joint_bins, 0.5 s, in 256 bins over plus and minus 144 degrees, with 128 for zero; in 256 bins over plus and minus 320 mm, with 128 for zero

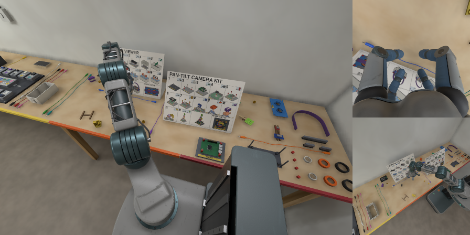R joints 45 10 54 51 0 75 -37, 471 -545 119, 0 0 -100, 95 -31 0, 57, tips 0 -38 157, 39 0 157, 0 38 157, -38 0 157. Torso joints 584. Base. Head -74 50. Camera -41 89 751, 17 -61 -77, -96 -27 0

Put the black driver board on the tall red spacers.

128 128 128 128 128 128 128 91 128 128 128 128 128 128 128 128 128 128 128 128 128 177 128 128 128 128
